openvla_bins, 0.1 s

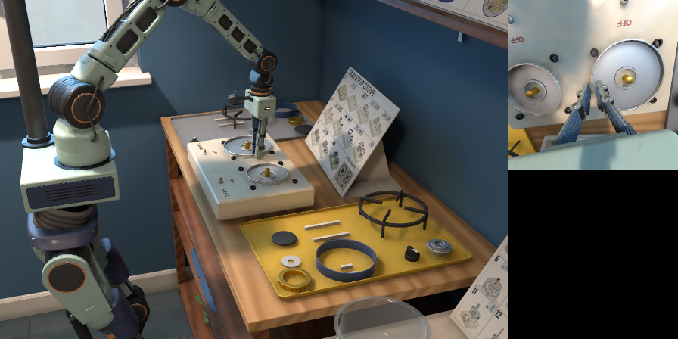R 10 -59 1805, -5 89 44, -41 -42 81, 14. Base. Camera 1667, -1 -90 -44

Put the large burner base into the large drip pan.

128 118 124 128 128 128 26 128 128 128
